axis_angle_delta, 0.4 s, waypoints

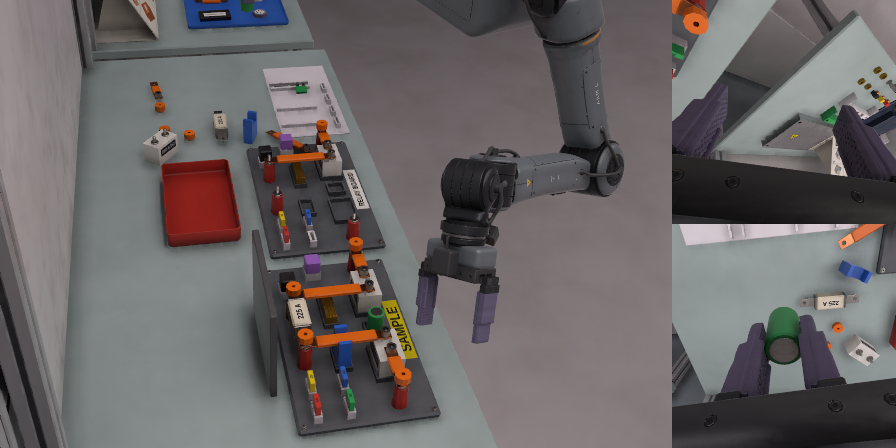R 210 -560 306, 0 0 -100, 20 98 0, 29. L 363 505 237, 31 41 -86, -26 90 34, 94. Base. Camera 970 1166 1098, -41 -68 -61, -87 49 5

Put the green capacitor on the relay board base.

right position: 3.2 13.8 -3.3; rotation: 0.01 0.01 1.00 15.4; gripper: 0.0
base: 0.0 0.0 0.0
